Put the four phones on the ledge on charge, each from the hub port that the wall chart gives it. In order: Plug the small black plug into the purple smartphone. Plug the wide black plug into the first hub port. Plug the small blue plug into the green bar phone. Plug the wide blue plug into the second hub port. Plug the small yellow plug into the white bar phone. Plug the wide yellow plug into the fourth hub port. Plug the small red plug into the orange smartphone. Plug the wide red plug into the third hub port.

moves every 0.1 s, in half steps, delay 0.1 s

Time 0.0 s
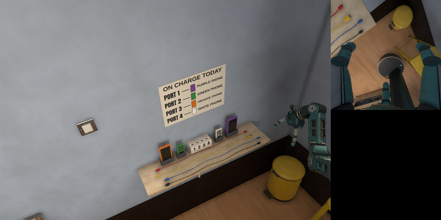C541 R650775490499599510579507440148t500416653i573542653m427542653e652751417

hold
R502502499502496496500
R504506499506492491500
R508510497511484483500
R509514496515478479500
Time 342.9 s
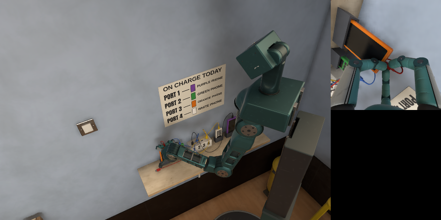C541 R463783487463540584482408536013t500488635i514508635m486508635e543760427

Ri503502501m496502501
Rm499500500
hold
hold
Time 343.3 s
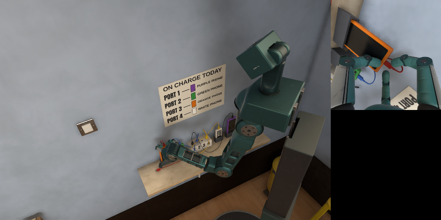C541 R463783487463540584482408536027t500479636i519511636m481511636e543760427

hold
hold
R509490480t500498500i501501500m499501500
R519480459
R528470437
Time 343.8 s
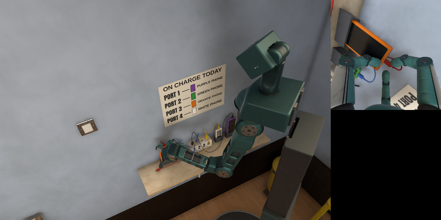C541 R464781484463540584482408536028t500478636i519511636m481511636e543760426

R533464422
R538460411t500500501
R535460411499502506500
R514474426489508517500
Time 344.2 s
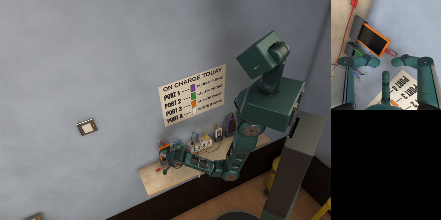C541 R471773467463540584482408536029t500477636i520511636m480512636e549762422

R488492446478514529500
R469506467470520531500
R465516482466524529500
R464522492463526524500
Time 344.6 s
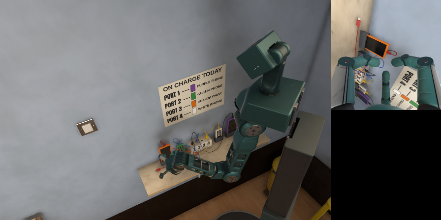C541 R469772457464547581504414551029t500477637i520511636m480512636e549762420

R465522494462526522500
R465522497461526521500
R467524500460526516500
R468526502459528515500
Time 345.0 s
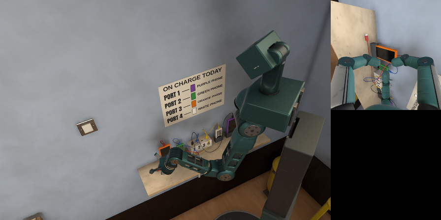C541 R462778455471563572529434569029t500477637i520511636m480512636e543760422

R469526504459528515500
R472526504460528512500
R473524506459528510500
R474524507459528507500
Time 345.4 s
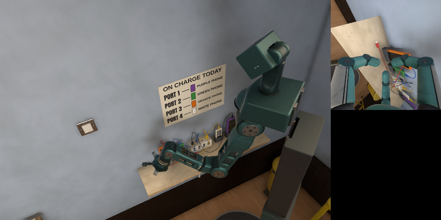C541 R456783456478578559547456576029t500477637i520511636m480512636e536758425

R477526508459528507500
R478526507459530507500
R481528508458530506500
R482528509460530505500
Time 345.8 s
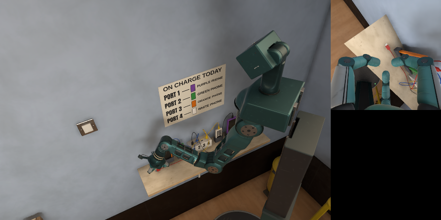C541 R451790456485593534567484572029t500477637i520511636m480512636e531756430

R485528510460530505500
R488528510462528503500
R490528511463528502500
R492528510466526503500
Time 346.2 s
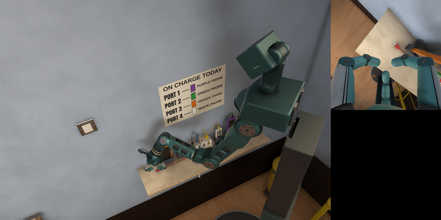C541 R448796458488599509582505558029t500477637i520511636m480512636e529754436

R493530507471524502500
R494534506475520502500
R496534505481514500500
R499532503
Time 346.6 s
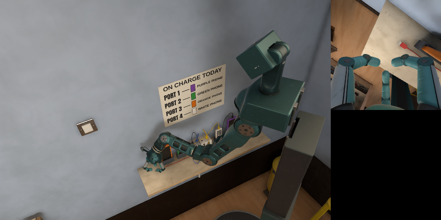C541 R446803459487599490590516541029t500477637i520511636m480512636e528752440

R501528502498502501500
R502518499
hold
hold
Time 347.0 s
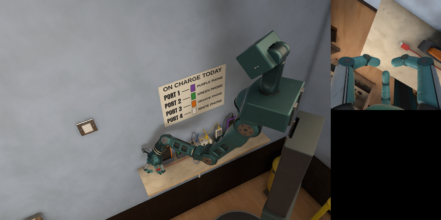C541 R446807459486598488591517539029t500477637i520511636m480512636e528752441

hold
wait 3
R502504499t500495500i505503500m495503500
R502508499t500490502i510506503m490506503
R502512499t500487507i514508510m486508510
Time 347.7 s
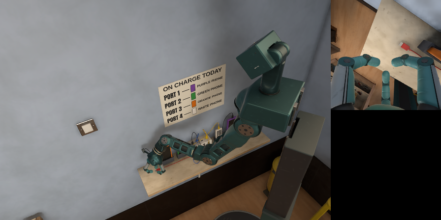C541 R446808459486598488590517539032t500476637i521512636m479512636e528752440

R500510500t500485514i512507514m488507514
R501510502t500484512i512507510m488507510
R501510502t500484507i515509506m485509506
R502510499t500482502i517510503m483510503
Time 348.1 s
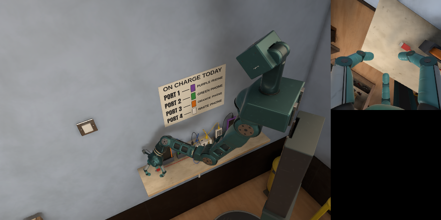C541 R447810459487598488590517539069t500457650i537521650m463521650e528752440

R502510499t500481500i517510501m483510501
R502512499t500481500i516509500m484509500
R502512499t500483500i516509500m484509500
R502518499t500482500i515509500m485509500
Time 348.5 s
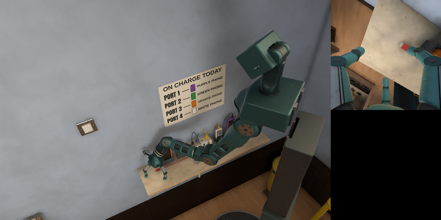C541 R447812459486598488590517539117t500433653i558533653m442533652e528752440

R502526499t500489500
R503526493t500494500
R506522484
R511512474
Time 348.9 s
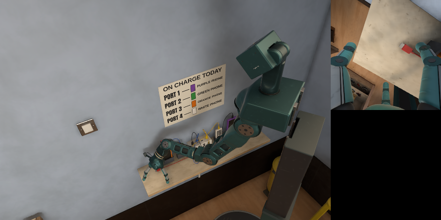C541 R447816458487598488591517539148t500416653i572542652m427542652e528753440

R514504467
R517500463
R517500463
R517500463
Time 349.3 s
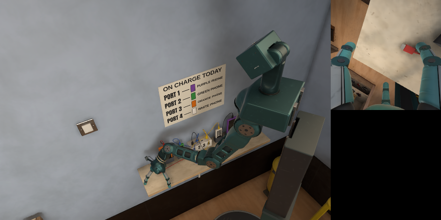C541 R450819452486598488590517539148t500415653i573542652m427542652e533755436

R517500463
R516500466
R514498467
R511490474
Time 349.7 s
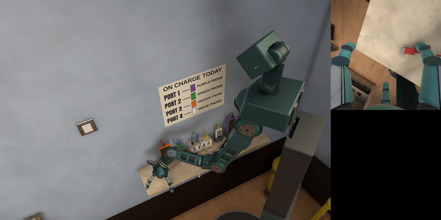C541 R454819444486598489590517539148t500415653i573542652m427542652e538758432

R508478483
R504472495
R498470501
R498482504
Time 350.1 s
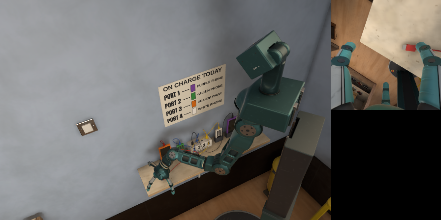C541 R455815440486598488590517539148t500415653i573542653m427542652e541759430

R499494503
hold
hold
R502502511498492504500t500503500i498499500m503499500
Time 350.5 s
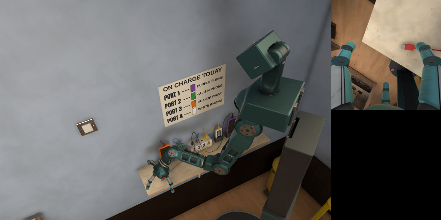C541 R455812441486598488590517539148t500415653i573542653m427542652e541759430

R504504521495486508500t500509500i493496500m507496500
R506506527497482509500t500512500i490494500m510494500
R507506529497482509500t500510500i490494500m510494500
R509506528495482510500t500507500i491495500m510494500
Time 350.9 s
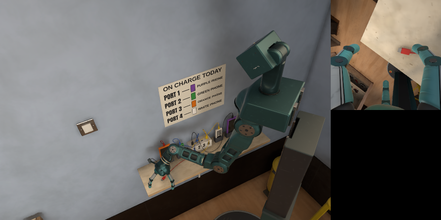C541 R456813445483597485585523548131t500426653i564537653m436537653e540759432

R507506526494484509500t500505500i491495500m510494500
R506506527495484508500t500505500i490494500m510494500
R506506527497482509500t500506500i490495500m510494500
R507508526495482510500t500507500i490494500m510494500
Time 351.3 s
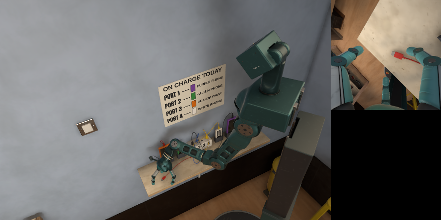C541 R457814450478595479577530557107t500434653i552530653m449530653e539758436

R506508527495482510500t500508500i490494500m510494500
R507506529495482508500t500509499i490494499m510494497
R506506527495484508500t500509499i490494494m510494492
R506506524495484508500t500509500i490494489m510494488
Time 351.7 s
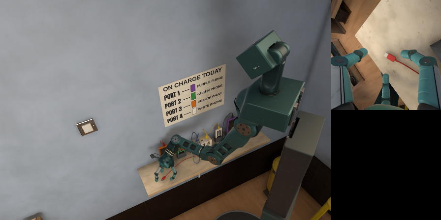C541 R459816456475593472566538565081t500444653i540523652m461522651e536755442

R505506523495486508500t500510500i489494485m511494487
R503504515498490504500t500512494i490494489m510494491
Rt500512489i491495495m509495496
Rt500511486i493496499
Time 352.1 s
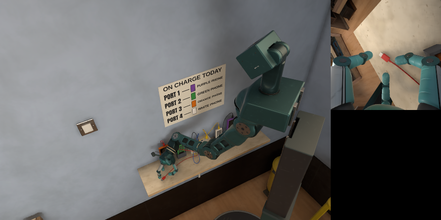C541 R459817460473591467558542569050t500459649i526515637m475515637e532752449

R500498500t500512490m504498500
Rt500509495
Rt500507498
Rt500505500
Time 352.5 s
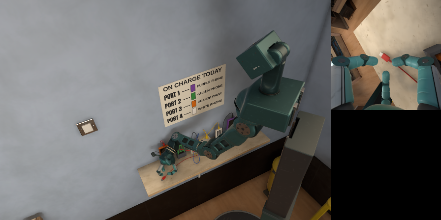C541 R459817460473591468559542569033t500472637i521512637m480512637e532752449

Rt500497501i494496497m506497497
Rt500502500i499500500m500500499
Rm499501500
R501502497
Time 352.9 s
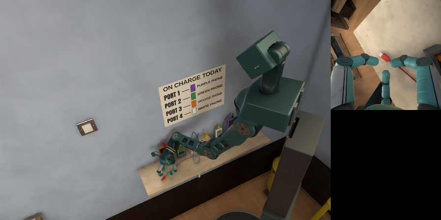C541 R459817460474591468559542569028t500473637i517510635m483510635e532752449

R496514493
R492524488500502500500
R490528488
R491526487
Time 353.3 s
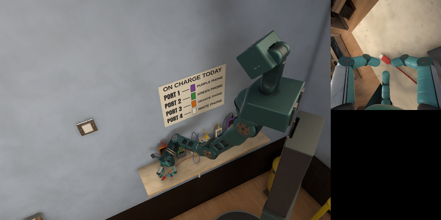C541 R458820458473591468559542569029t500477637i520511636m480512636e531751449

R492520491
R497516495
R499508498
hold
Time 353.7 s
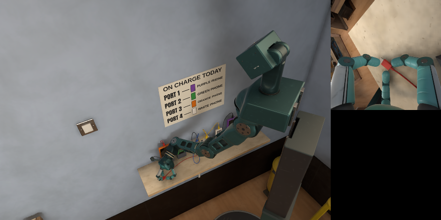C541 R457824456473591468559542569029t500477637i519511636m480512636e529750450

Ri501501501m500500501
hold
Rt500503500i498499501m502499501
Rt500505500i496498501m504498501
R500504500t500505500i496498500m504498500
Rt500504500i496497500m504497500
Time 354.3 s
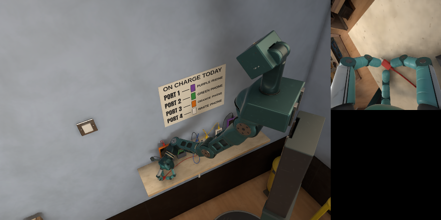C541 R457824456473591468559542569023t500480637i517510637m483510637e529750450

Rt500504500i496498500m504498500
Rt500504500i500500501m500500501
Rt500504500
R499504498t500504500i501500500
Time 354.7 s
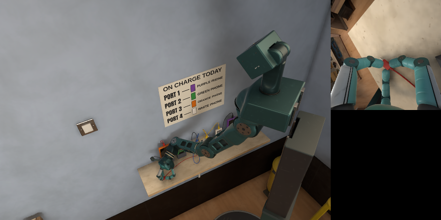C541 R457824457473591468559542569017t500485637i515509637m485509637e529750450

Rt500504500
Rt500505500
Rt500505500
hold
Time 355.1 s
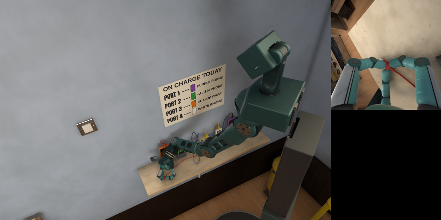C541 R457824456473591468559542569014t500490637i516509637m484509637e529749450

Rt500504500
R502504499500500500500t500502498i495497496m506497496
Rt500507494i487492490m514492490
Rt500512490i481489484m520489483
Rt500510491i480488483m521488482
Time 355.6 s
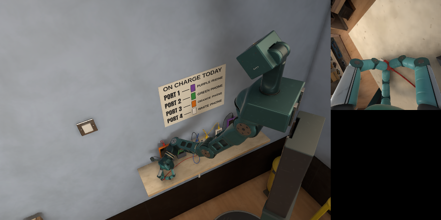C541 R457824456473591468559542569010t500496634i515509636m485509637e529750449

Rt500505496
Rt500500501
R501502502
hold
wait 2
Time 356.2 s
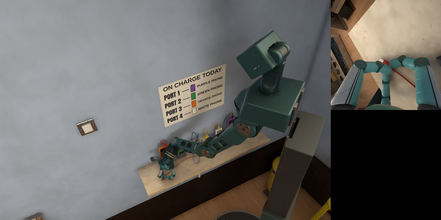C541 R457824456473591468559542569009t500504628i515509636m485509636e529750450

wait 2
Rt500514491i487492491m514492490
hold
Rt500513490
Rt500512488
Rt500512488
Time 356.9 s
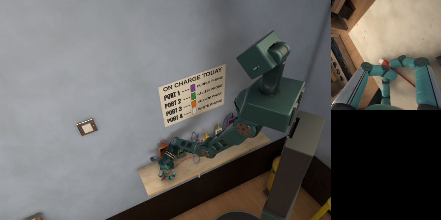C541 R457824456473591468559542569019t500518618i515509636m485509637e529750450

Ri490494493m510494493
hold
hold
hold
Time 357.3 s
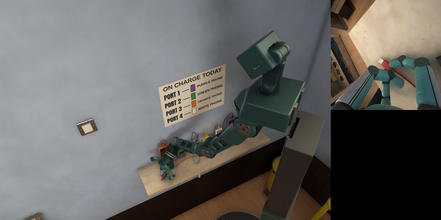C541 R457824456473591468559542569027t500530607i515509636m485509637e529750450

R503486501
R506468501
R507442503501500502500
R511424502502500503500
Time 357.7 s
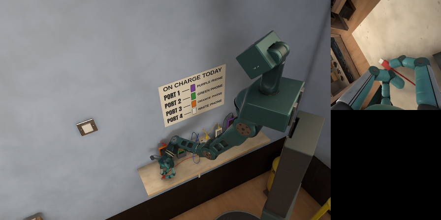C541 R457820457473591468559542569027t500530607i515509636m485509637e531751448

R518410505511494514500
R525408512524490525500
R529416522532490531500
R529426529536492534500
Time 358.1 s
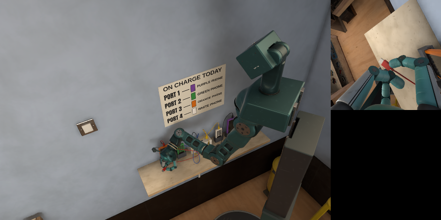C541 R461801459463590478551540576027t500530606i515509636m485509637e540757442

R528434536540494532500
R529440541543498529500
R531446544545502525500
R534450545546504523500
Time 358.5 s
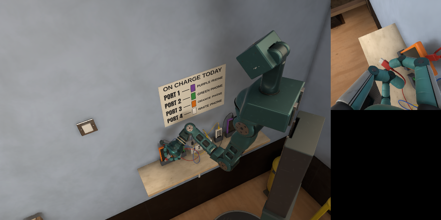C541 R467787468443582503541525588027t500530607i515509636m485509637e550760436

R538452547548504519500
R542456549549506516500
R545464552550508511500
R548470555549510506500
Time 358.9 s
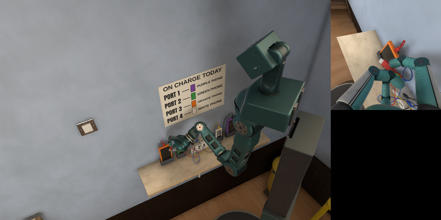C541 R475777479434568532543500590027t500530606i515509636m485509637e558762429

R550478555550510501500
R555486555550512496500
R558496556548512490500
R561504553548510483500
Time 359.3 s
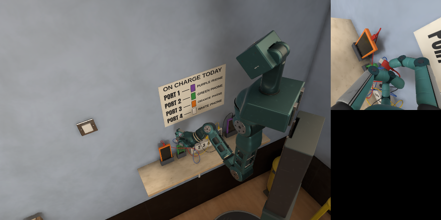C541 R486772491437551558549468581027t500530606i515509636m485509637e563763422

R562514551548508478500
R560522549545508473500
R559528547542506470500
R559532543539504468500
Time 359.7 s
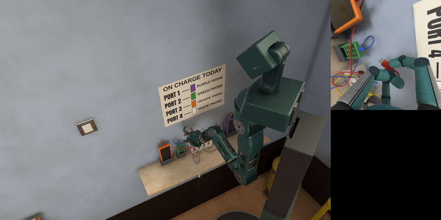C541 R498775501446539575546439565027t500530607i515509636m485509637e567763415

R557536537536502464500
R557540532534502461500
R556546528532500458500
R557550522529496457500
